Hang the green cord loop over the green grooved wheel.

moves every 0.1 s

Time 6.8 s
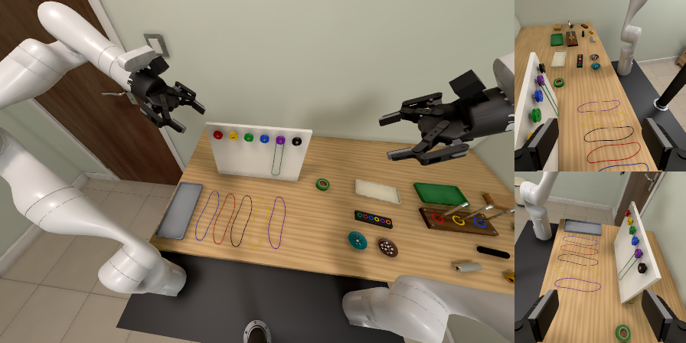C551 R568561322422559523514481597086e610518228 L458568347580552469465498406085e349559317

R500500500500500500460
R499501501500501500460
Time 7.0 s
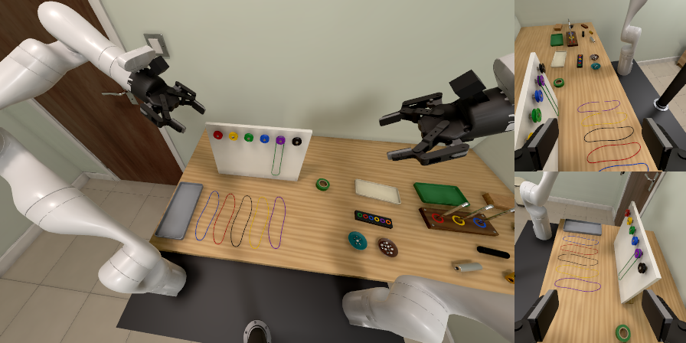C551 R568561322422559523515481597086e610518228 L458568347580552469465498406085e349559317

R497503502500502500460
R493506505500504501500
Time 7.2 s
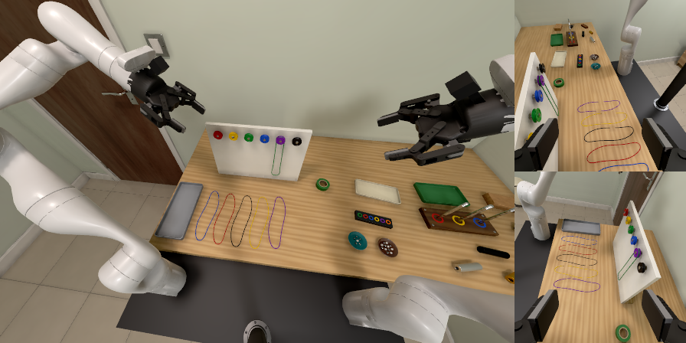C551 R567562323423558525517481597085e610519227 L458568347580552469465498406085e349559317

R490510508500507502500
R487514511500511502460
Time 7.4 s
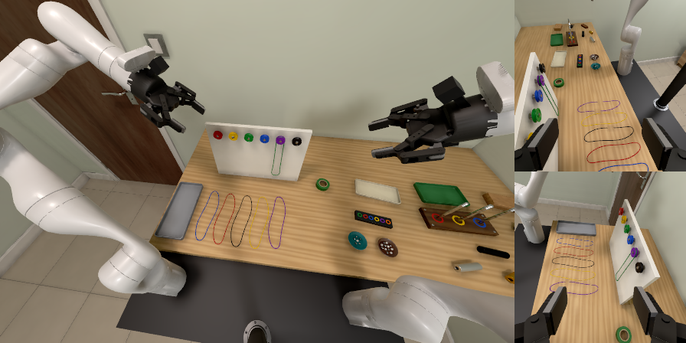C551 R564565325423557529523482596063e610519225 L458568347579552469465498406085e349559317

R483517514499514502460
R480519516499515502462e491503484
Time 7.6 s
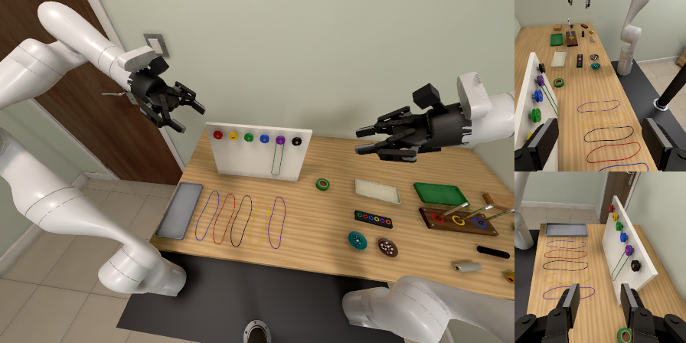C551 R560569328426557536533484593046e609519222 L458568347579552469465498406085e349559318

R480520516500515502500e490502485
R481520515500515503500
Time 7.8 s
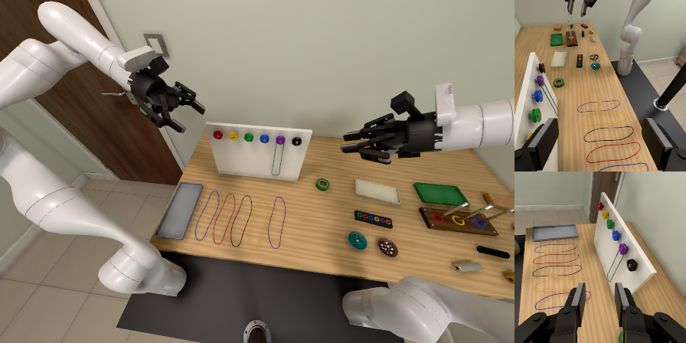C551 R556574332429556544543485589026e606520219 L458568347579552469465498407085e349559318

R481519515500515503500
R481519515500515502500
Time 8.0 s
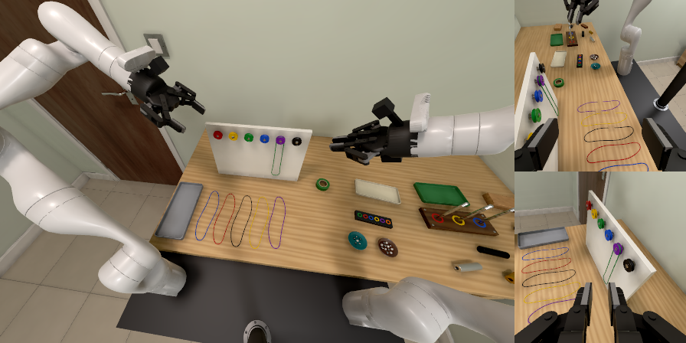C551 R551578335433554551553486584018e605520217 L458568347579552469465498407085e349559317

R482519515500515502500
R482518514500515503500
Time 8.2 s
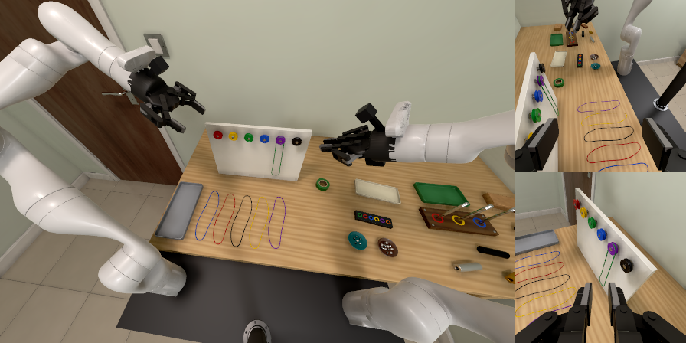C551 R547582339438554558562488577018e604520217 L458568347579552469465498406085e349559318

R483518514500514503500
R483518513500514502500
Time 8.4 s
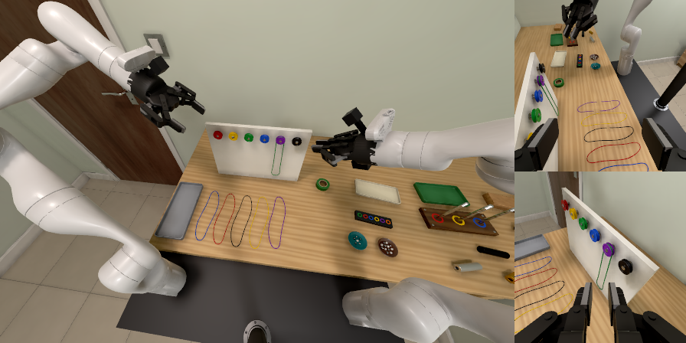C551 R543586342444553563570490571018e603520217 L458568347579552469465498406085e349559318

R483518513500514502500
R483517513500513502500e489495512
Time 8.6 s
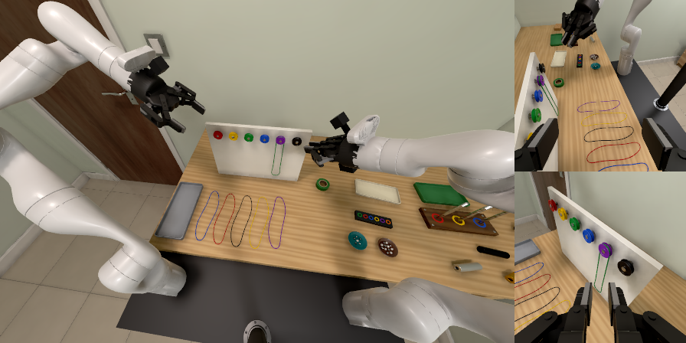C551 R539590345450552569577491563018e601519219 L458568347579552469465498406085e349559318

R484517513500513502500e486493516
R484517513500513502500e488493520
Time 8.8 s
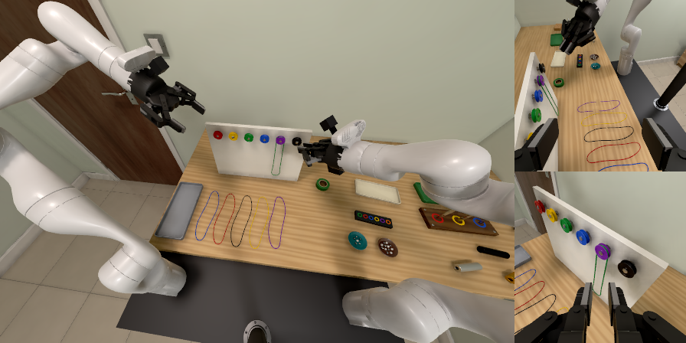C551 R536594348456552573583492556018e598517223 L458568347579552469465498406085e349559317

R484517513500513502500
R484516512500512502500
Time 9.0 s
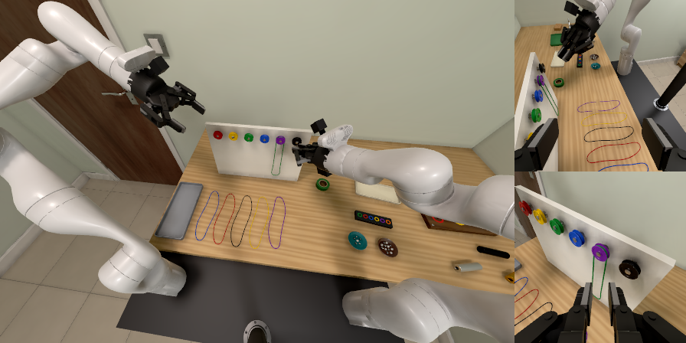C551 R532598351462552577588494548018e595516229 L458568347579552469465498406085e349559317

R484515511499511502500
R484515511499511502500
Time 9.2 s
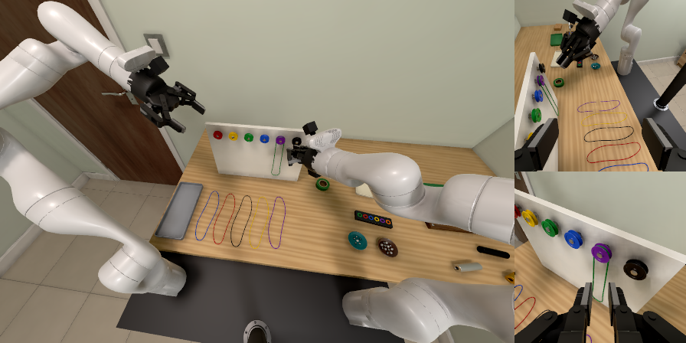C551 R529601354468552579592496540018e593514236 L458568347579552469465498406085e349559317

R484515512500512502500
R484516512500512502500
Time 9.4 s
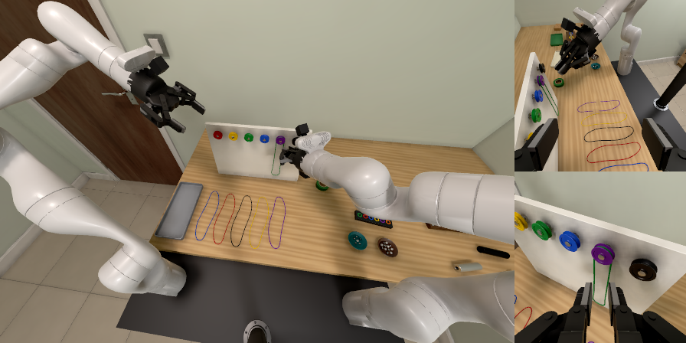C551 R525604356474552582595497531018e589513245 L458568347579552469465498406085e349559317

R485515511500511502500
R486513510500510502500
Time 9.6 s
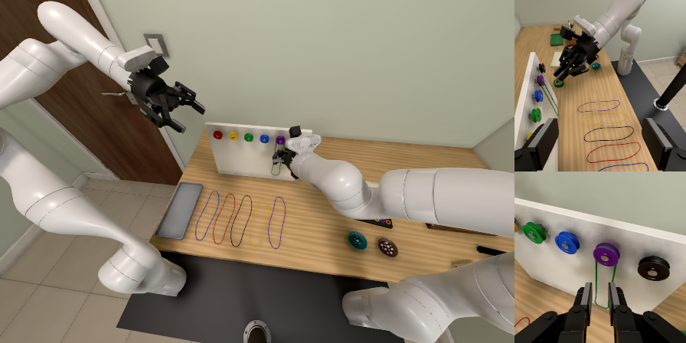C551 R522608359480552583597499524018e585513254 L458568347579552469465498406085e349559317

R489510507500507501500
R493507505500505500500
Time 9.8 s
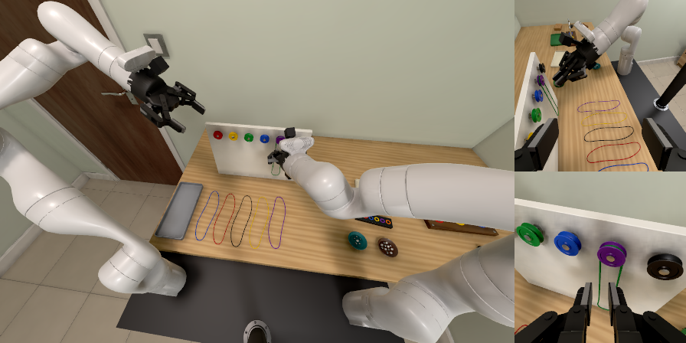C551 R520610360484552584598500519018e581514260 L458568347579552469465498406085e349559317

R497504502
R498501501
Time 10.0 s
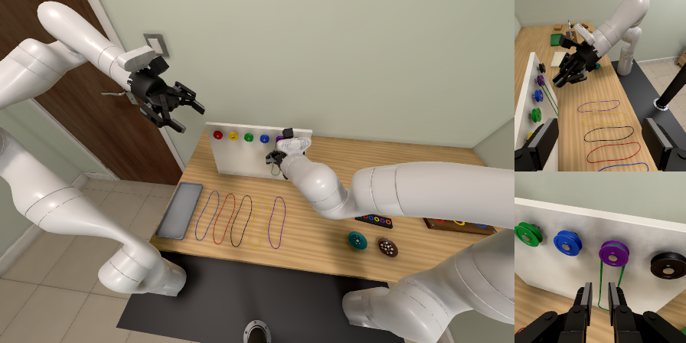C551 R520610360485552584598500517018e579514262 L458568347579552469465498406085e349559317

hold
hold
R500502503
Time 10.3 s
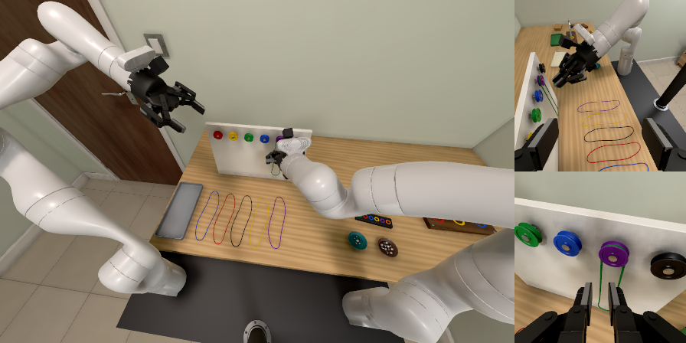C551 R520610360485552584598499517018e579514263 L458568347579552469465498406085e349559317

R499505507500500501500
R498508513
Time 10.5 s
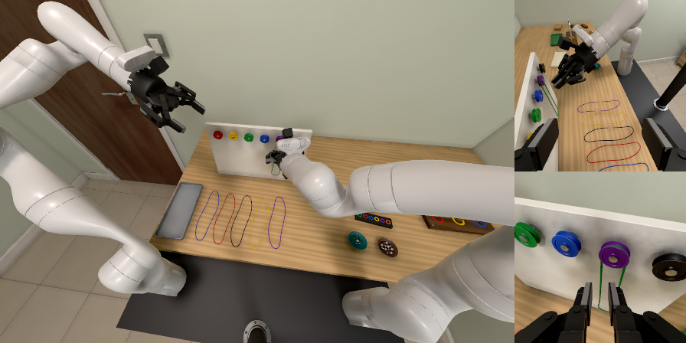C551 R519611362485552584598500517018e578514264 L458568347580552469465498406085e349559317

R498510517
R498511517
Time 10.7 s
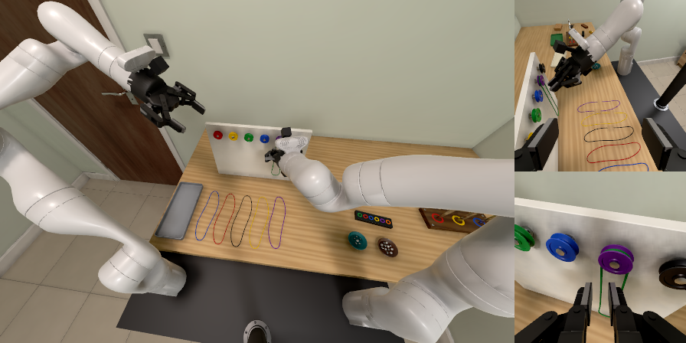C551 R519614366485552584598500517018e576515268 L458568347580552469465498406085e349559317

R499508516
R498504512
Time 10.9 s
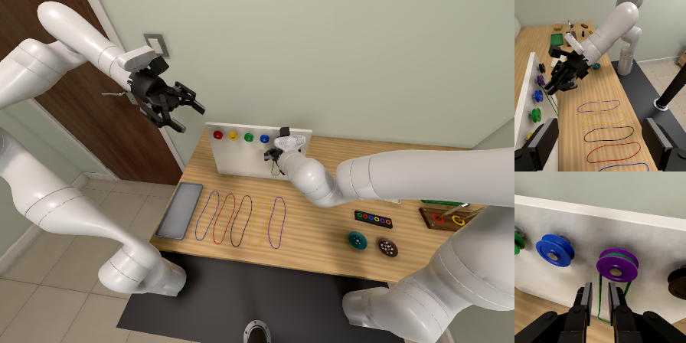C551 R518616369485552584598500517018e574516272 L458568347580552469465498406085e349559317

R499503507
hold
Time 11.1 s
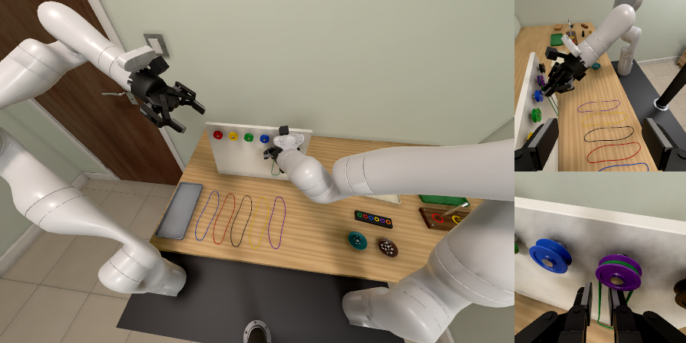C551 R518616371485552584598500517018e573517273 L458568347579552469465498406085e349559317

Re497500498
R500500500500500500482
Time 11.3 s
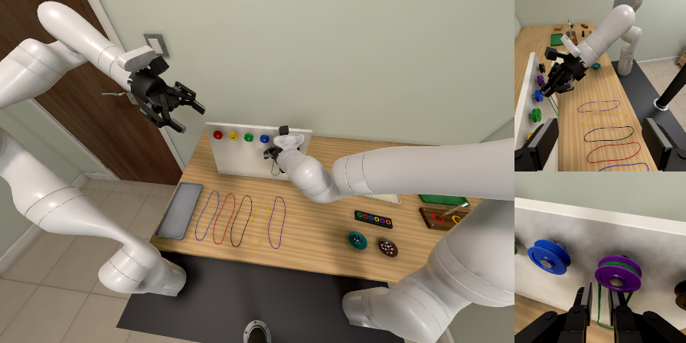C551 R518616371485552584598500517018e573517273 L458568347579552469465498406085e349559317

hold
hold
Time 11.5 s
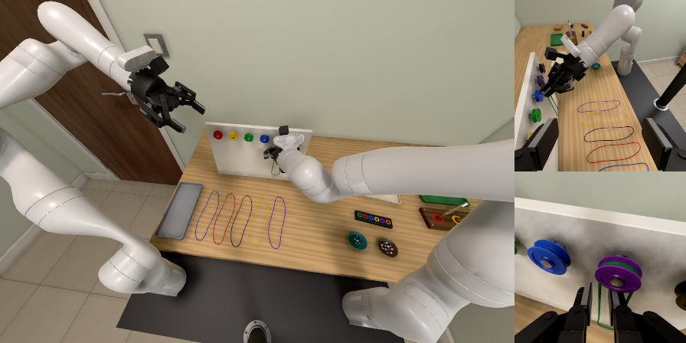C551 R518616371485552584598500517018e573516273 L458568347579552469465498406085e349559317

hold
hold
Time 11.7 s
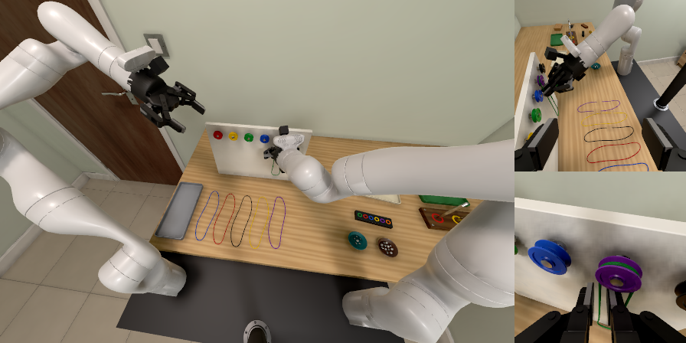C551 R518616371485551584598500517008e573516273 L458568347580552469465498406085e349559317

hold
hold
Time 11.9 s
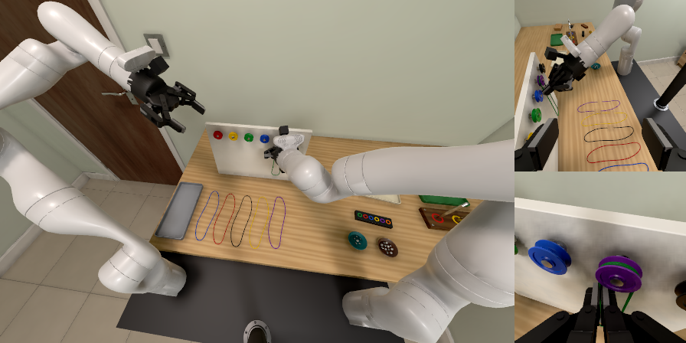C551 R518616371485551584598500517001e573516273 L458568347580552469465498406085e349559317

hold
hold
R500500499
